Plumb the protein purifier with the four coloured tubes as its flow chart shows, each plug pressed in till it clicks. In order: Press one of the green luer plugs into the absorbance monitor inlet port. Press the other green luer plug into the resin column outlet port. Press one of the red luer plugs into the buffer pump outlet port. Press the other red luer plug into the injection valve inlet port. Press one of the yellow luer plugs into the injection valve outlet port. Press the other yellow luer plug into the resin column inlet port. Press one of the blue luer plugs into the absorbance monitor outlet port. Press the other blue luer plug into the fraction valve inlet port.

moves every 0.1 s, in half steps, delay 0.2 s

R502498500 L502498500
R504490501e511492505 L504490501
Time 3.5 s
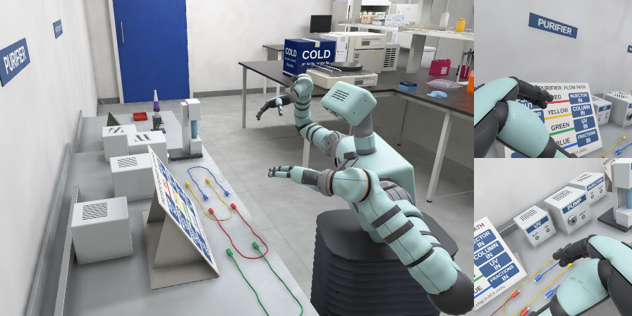C523 R531602606469548418416526547081t513490603i518589604m503590605e580636672 L535606476472548583594530514081t513510603i518411604m503411605e614638405

R506476501500500502500e531470507 L506476499500500502500e506478499
R510460500e543450510 L510460500e512458501
R510450500e543436508 L510448500e512442501
R506442501e541428507 L506442499e508434500
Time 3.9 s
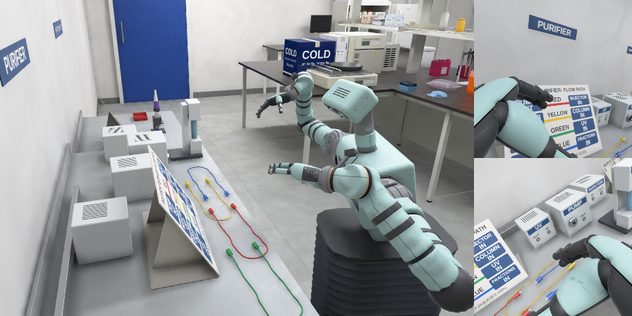C523 R532597606469547418415525547081t513490603i518589604m503590605e586629673 L535601476472548583594531514081t513510603i518411604m503411605e615633405

R502448500e536434504 L502448500e508438500
R498456500e530442503 L498456500e510442500
R498458500e528444502 L498456500e512444501
R500458500e528442502 L500458500e510444500
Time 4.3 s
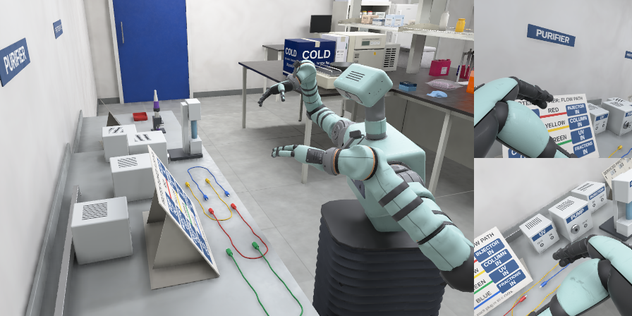C523 R533586606469547418415525547081t513490603i518589604m503590605e594614674 L536589476472548583594531514081t513510603i518411604m503411605e617619405

R502462500e524448501 L500462500e510450500
R500468502e522454503 L498468500e508454500
R498478502e522460503 L498478500e510462500
R498492502500500498500e514478501 L498492500500500498500e504480501
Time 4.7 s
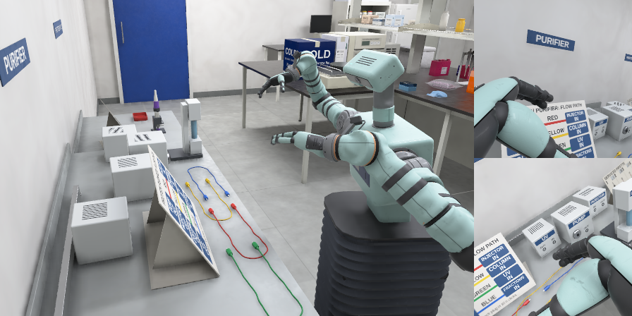C523 R532578606469547418415525547081t513490603i518589604m503590605e599602675 L535581476472548583594531514081t513510603i518411604m503411605e619608405

L500498500e500494500
R500498500 Le498504500
hold
hold
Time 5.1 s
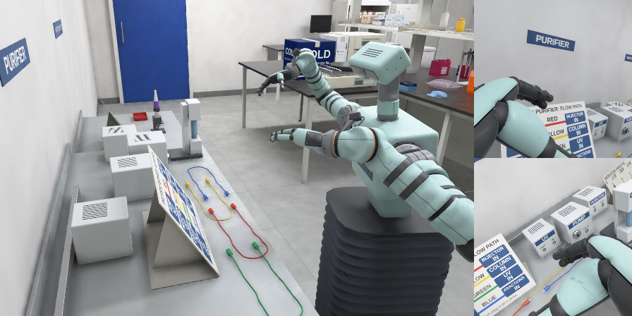C523 R531578607469548418416526547081t513490603i518589604m503590605e601599675 L535581476472548583594530514081t513510603i518411604m503411605e620606405

hold
Li499500500m500507500
Li497500500m500525495
Li496500500m501545478
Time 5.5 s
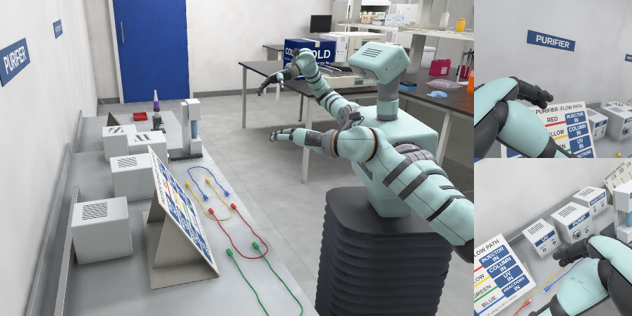C523 R532577607469548418416526547081t513490603i518589604m503590605e601599675 L535581476472548583594530514081t513510603i518411604m503412605e620606405

Li496500500m502545461
Lm501528463
Lm500510478
Lm501502494
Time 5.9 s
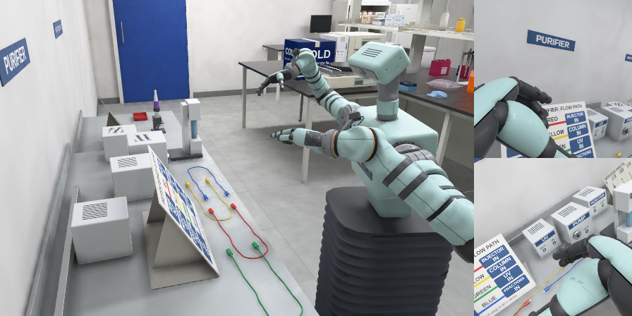C523 R531577607469548418416526547081t513490603i518589604m503590605e601599675 L535581476472548583594530514063t513510603i514412604m504459578e620606405

Lm500500497
hold
Ri499500500m500493500 Lm500500498
Ri497500500m500474495
Ri496500500m501455478
Ri496500500m502455461
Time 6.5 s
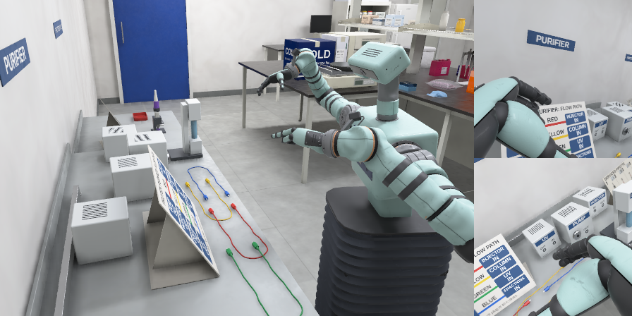C523 R531577607469548418416526547081t513490603i518589604m503588605e601599675 L535581476472548583594530514060t513511603i513412604m505463563e620606405

Rm501472463
Rm500490478
Rm501498494
Rm500500497
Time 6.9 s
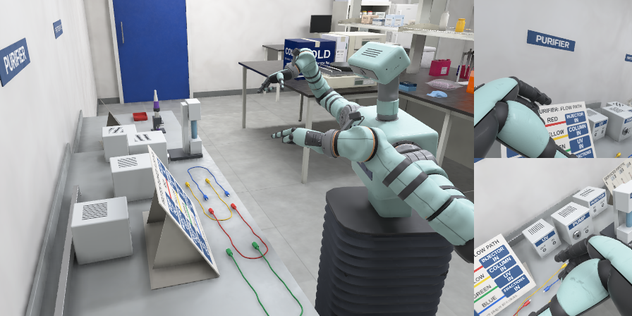C523 R531577607469548418416526547060t513490603i513588604m505537568e601599675 L535581476472548583594530514060t513511603i513412604m505463563e620606405

hold
L500498498498498502500
L495498495494498507500
L488500491489496514500
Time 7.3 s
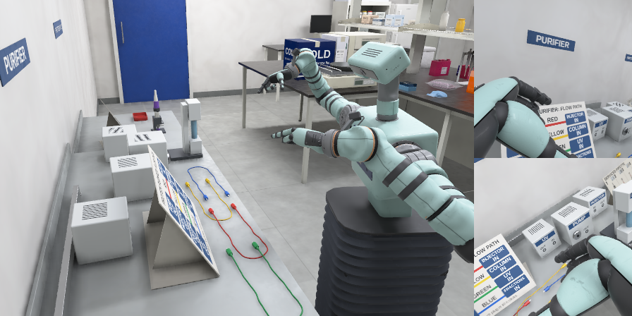C523 R531577607469548418416526547060t513489603i513588604m505537563e601599675 L535581476472548583594531514060t513511603i513412604m505463563e620606405

L481500485483494519500
L476502478478492524500
L471504475471490528500
L465504472464488533500
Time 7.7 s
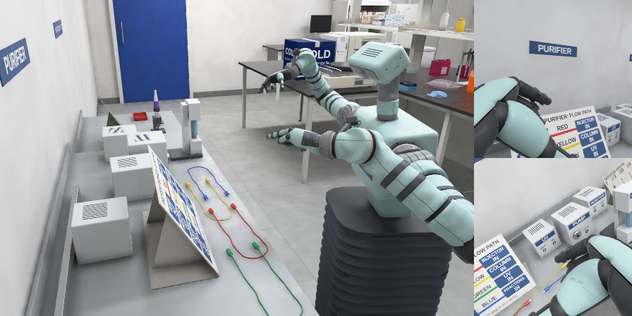C523 R531577607469548418416526547060t513489603i513588604m505537563e601599675 L531581473463553577590542514060t513511603i513412604m505463563e619606405

L462502467456488539500
L459504464450486542500
L459504462442484547500e492512500
L459504462436484549500e489510502
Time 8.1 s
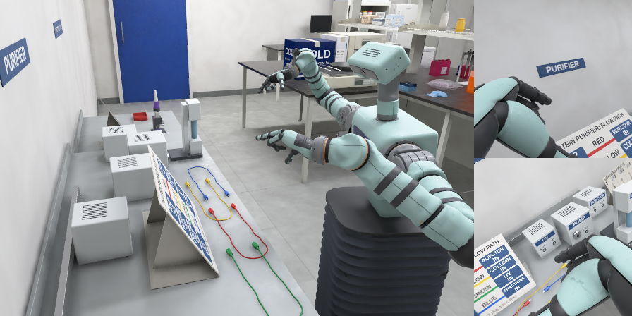C523 R531577607469548418416526547060t513489603i513588604m505537563e601599675 L520583464439560552571571501060t513511603i513412604m505463563e617609405

L459504464427484549500e487510501
L460502468421482550500e483512502
L465504474414482553500e481518504
L467504480406484553500e483518502
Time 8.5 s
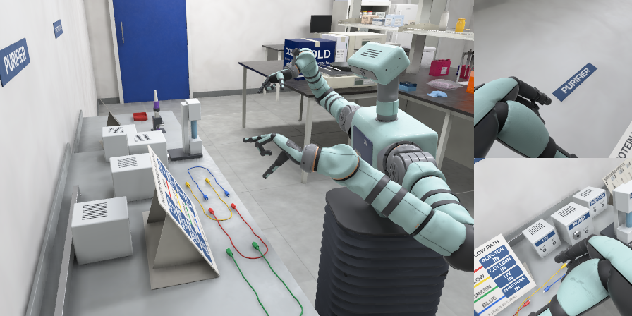C523 R531577607469548418416526547060t513489603i513588604m505537563e601599675 L509584455413548512542583464060t513511603i513412604m505463563e614611406

L472506490400484553500e481516504
L475508501396484553500
L479514514392486552500
L482522525386490552500
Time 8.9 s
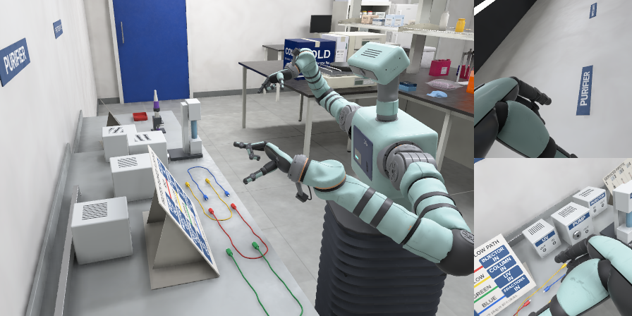C523 R531577607469548418416526547060t513489603i513588604m505537563e601599675 L502585452402504479520548415060t513511603i513412604m505463563e610614406

L486532536384492552500
L492542545382494551500
L494552552382498551500
L496564556382502549500
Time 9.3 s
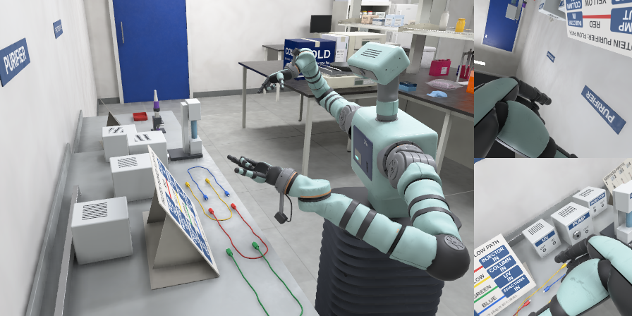C523 R531577607469548418416526547060t513489603i513588604m505537563e601599675 L498591460413450494522472407060t513511603i513412604m505463563e605618408

L498576557380504549500e478506505
L501586551383508548500
L502594546388512545500e480508506
L504598538390516541500e478504505
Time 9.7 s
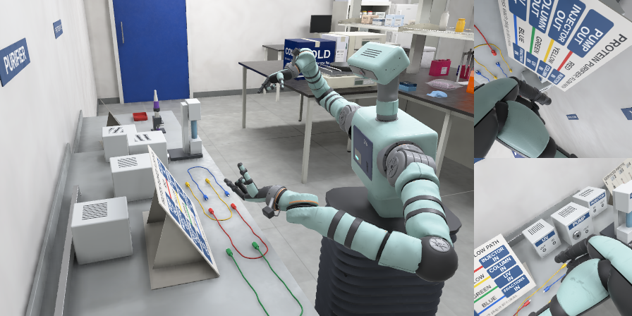C523 R531577607469548418416526547060t513489603i513588604m505537563e601599675 L498608474438441551543420459060t513511603i513412604m505463563e601620409

L504600530395518538500e478502505
L504600519400520537500e480502506
L504596509404520534500e482504506
L504588501411520529500e482504506
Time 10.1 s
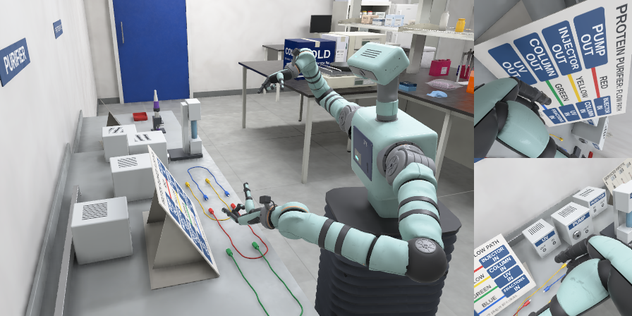C523 R531577607469548418416526547060t513489603i513588604m505537563e601599675 L499632483461484591567428516060t513511603i513412604m505463563e596621410

L502578492421520525500e485500505
L501568488427520523500e487502505
L501558486436518521500e487502505
L500550484445516516500e487502505
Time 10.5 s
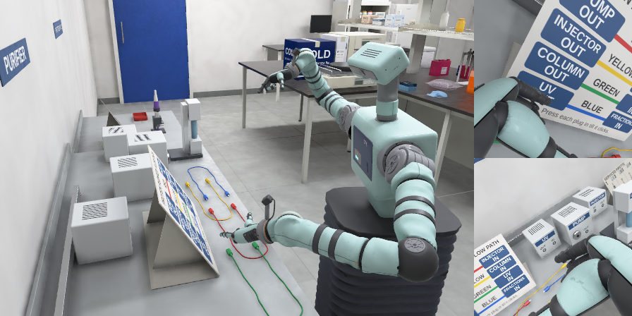C523 R531577607469548418416526547060t513489603i513588604m505537563e601599675 L500653482473535590584463539060t513511603i513412604m505463563e593622412

L499538485452514514500
L501528488463510510500
L500518490474508508500
L500510492482506506500
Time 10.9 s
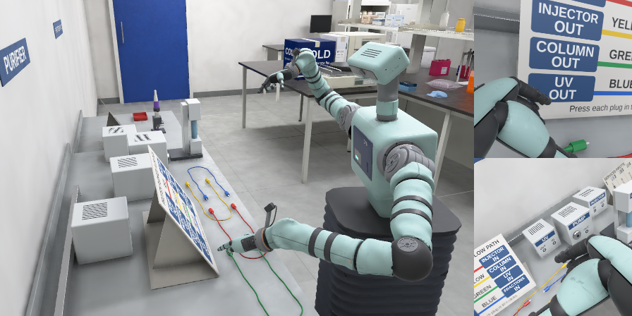C523 R531577607469548418416526547060t513489603i513588604m505537563e601599675 L499663478477562575591487539060t513511603i513412604m505463563e591622412

L501504496491502502500
hold
hold
hold
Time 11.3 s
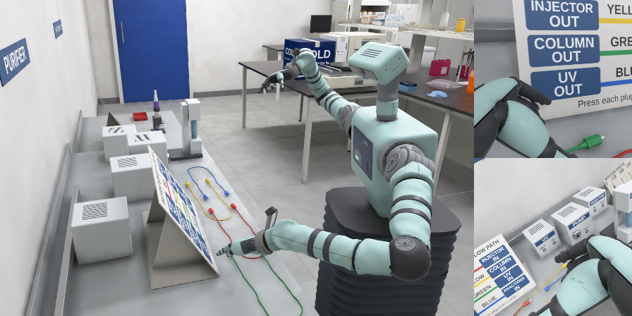C523 R531577607469548418416526547060t513489603i513588604m505537563e601599675 L499665477477568570593493537060t513511603i513412604m505463563e591622413

hold
L504496499
L504494499
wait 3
L501500504t500495501i500505501
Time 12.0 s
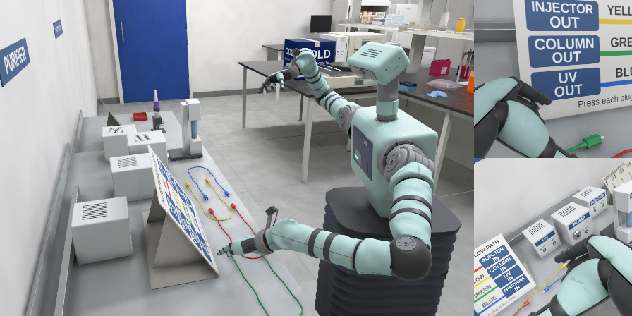C523 R531577607469548418416526547060t513489603i513588604m505537563e601599675 L499665477477568570593493537060t513511603i513412604m505463563e591622412

L501502506t500490501i500511501
L501502506t500488501i500512501
L501502506t500487500i500509499
L501502506t500488500i500508499
L501504506t500488500i500510500
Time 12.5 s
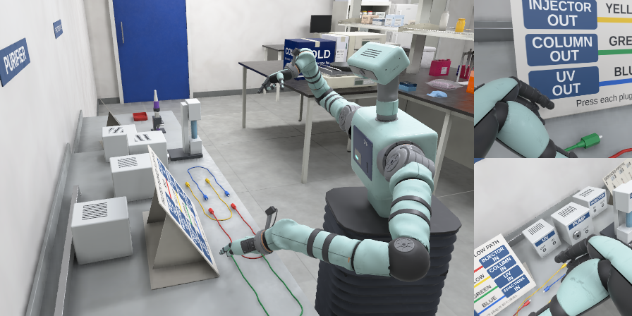C523 R531577607469548418416526547060t513489603i513588604m505537563e601599675 L499666478477568570593493537044t513500605i513424606m505463563e590623413

L499504506t500487500i500512500
L499502506t500493500i500508500
L501502506m500500499
L501504506t500502500i500502500
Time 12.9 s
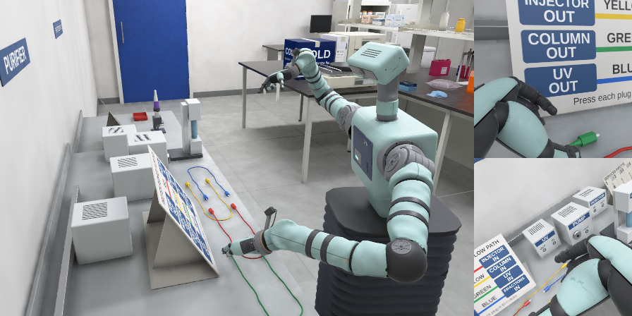C523 R531577607469548418416526547060t513489603i513588604m505537563e601599675 L499667479477568570593493537024t513486605i513436606m505463563e589625414

L501504506t500497500i500503500
L499502506t500499500i500501500
L499502506t500494499i500506499
L501502506t500498500i500501500m500500501
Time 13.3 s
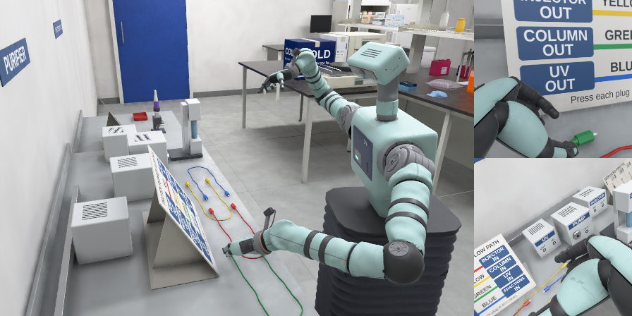C523 R531577607469548418416526547060t513489603i513588604m505537563e601599675 L498668481477568570593493537022t513485605i513439605m505463562e589626415

L501504506t500496499i500504499
L500506508t501492498i501508498m500500498
L496518520t500499500i500499500m500500501
L491532531i499497501m500500501
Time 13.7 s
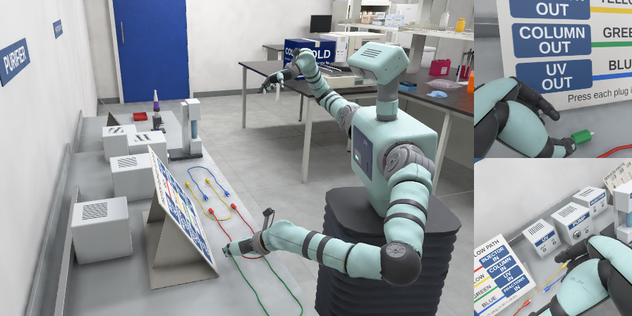C523 R531577607469548418416526547060t513489603i513588604m505537563e601599675 L498670482477568570593493537015t513480604i513443605m505463562e588629416

L491532529t499504501m500500501
L496522518
L499512506i500499500
L502502502
